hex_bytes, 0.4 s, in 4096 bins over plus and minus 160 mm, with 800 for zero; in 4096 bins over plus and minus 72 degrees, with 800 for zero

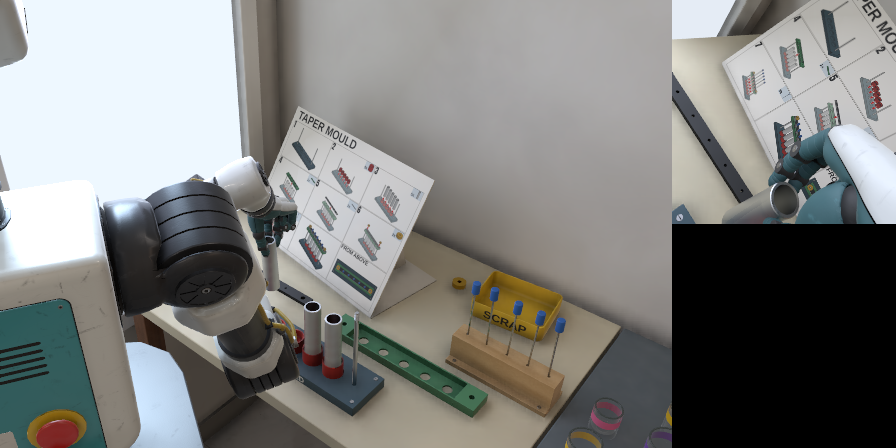R -116 796 1092, 5 100 -3, 29 1 96, 21, tips 14 29 124, 25 66 125, 6 65 125, -10 43 55, -22 42 51. Base. Camera 1729, 1 56 83, 100 -1 0

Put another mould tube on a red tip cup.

5274737B28127D88E8EF3800800800800800800800800800800800800800800800800800800
